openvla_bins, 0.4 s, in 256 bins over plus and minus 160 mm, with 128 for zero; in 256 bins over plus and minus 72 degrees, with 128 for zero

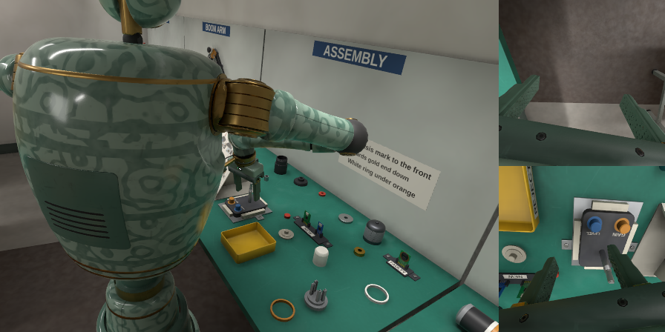R -6 84 1017, 6 82 57, -73 -35 58, 68. L -558 -123 1167, -8 90 44, -98 1 -19, 110. Base. Camera 623, 8 -90 -44

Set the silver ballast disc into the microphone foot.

211 142 112 127 145 137 157 128 128 128 128 128 128 255 128 128 128
